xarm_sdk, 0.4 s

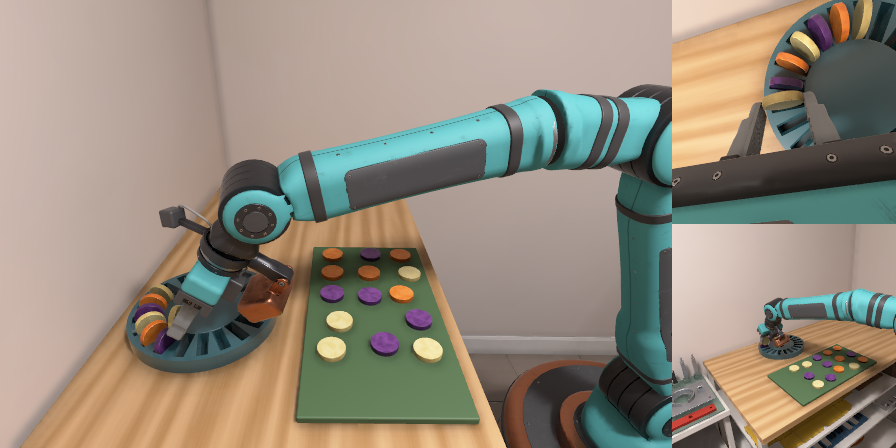R 952 73 81, 54 -5 -84, -9 -100 0, 42. Base. Camera 757 516 455, -5 -89 -45, -100 5 1
arm.set_servo_cartesian([952.1, 73.2, 81.1, -179.9, -32.5, -5.3])
arm.set_gripper_position(328)
base.move(0.0, 0.0, 0.0)

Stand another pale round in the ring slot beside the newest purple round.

arm.set_servo_cartesian([951.5, 72.2, 44.0, -180.2, -37.5, -5.1])
arm.set_gripper_position(300)
